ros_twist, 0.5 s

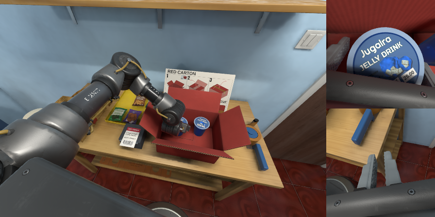R 423 -508 143, 63 46 -62, 59 -81 0, 14. L 572 82 65, 66 -7 -74, -11 -99 0, 100. Base. Head 20 46. Camera 127 27 651, 65 23 -72, 34 -94 0

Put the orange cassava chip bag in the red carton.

right_twist: {linear: {x: 0.000, y: 0.000, z: 0.000}, angular: {x: 0.00, y: 0.00, z: 0.00}}
right_gripper: {position: 0.014}
left_twist: {linear: {x: -0.015, y: 0.002, z: 0.095}, angular: {x: 0.00, y: 0.00, z: 0.00}}
left_gripper: {position: 0.100}
cmd_vel: {linear: {x: 0.000, y: 0.000}, angular: {z: 0.000}}
head: {pan: 0.00, tilt: 0.00}
